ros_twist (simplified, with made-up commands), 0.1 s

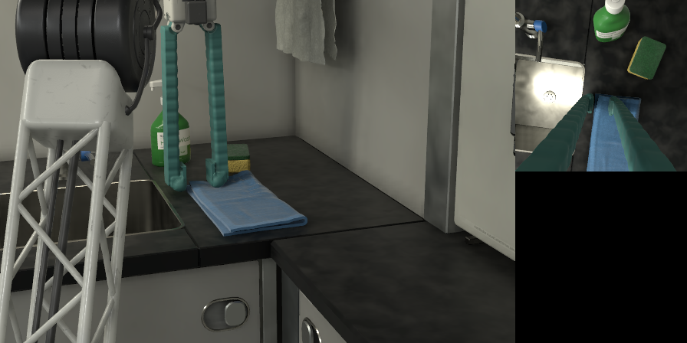R 895 16 1117, 0 0 -100, 46 -89 0, 41. Camera -492 -319 1527, 95 16 -28, 16 -99 -2

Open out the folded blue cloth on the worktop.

twist: {linear: {x: 0.011, y: -0.018, z: 0.001}, angular: {x: 0.00, y: 0.00, z: 0.00}}
gripper: {position: 0.001}
